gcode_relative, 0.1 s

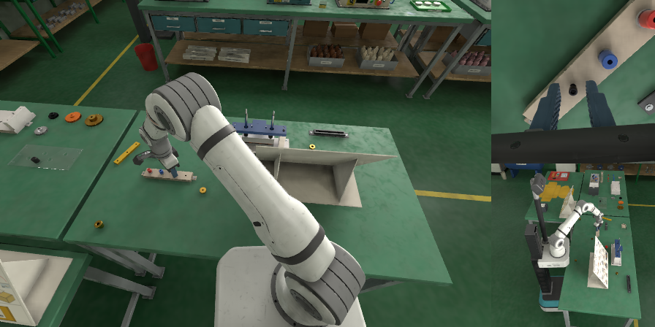R 505 428 37, 0 0 -100, 76 65 0, 28. Base. Head -2 53. Camera -3 148 764, 60 -2 -80, -4 -100 0

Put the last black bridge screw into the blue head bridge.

G91 G1 X0.2 Y0.2 Z0.3 A0.0 B0.0 C0.0 S0.0
